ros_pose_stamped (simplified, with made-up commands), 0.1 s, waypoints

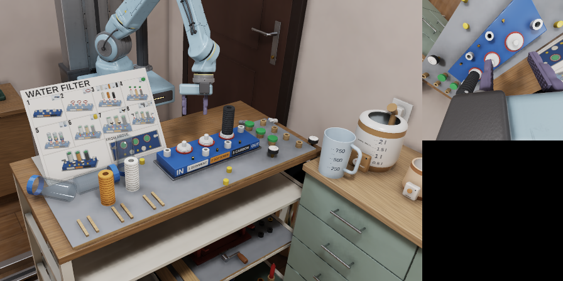R 585 75 995, 30 -17 -94, -49 -87 0, 55. Base. Camera 1547 -616 1584, -69 52 -51, 58 81 5
pose: {position: {x: 0.5849, y: 0.0747, z: 0.9950}, orientation: {x: 0.952, y: -0.251, z: 0.171, w: 0.046}}
gripper: {position: 0.0553}
base: {forward: 0.0000, left: 0.0000, turn_left: 0.000}

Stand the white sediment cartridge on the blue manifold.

pose: {position: {x: 0.6044, y: -0.0665, z: 0.9801}, orientation: {x: 0.959, y: -0.250, z: 0.130, w: 0.039}}
base: {forward: 0.0000, left: 0.0005, turn_left: 0.000}
